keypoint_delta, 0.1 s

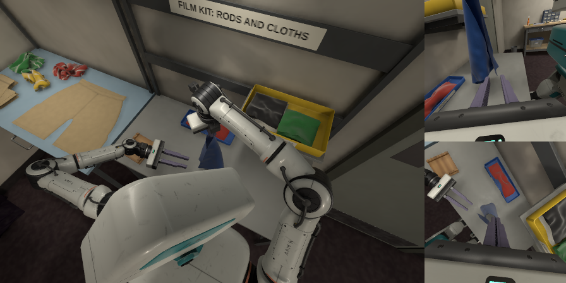R -5 602 379, 4 97 23, 92 -12 36, 2. L -134 837 362, 93 32 -16, -17 0 -99, 31. Base. Camera 973, -1 87 49, 100 1 0

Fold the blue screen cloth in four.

R500500500504499501496500498 L514508481506496521498496512 B500500500
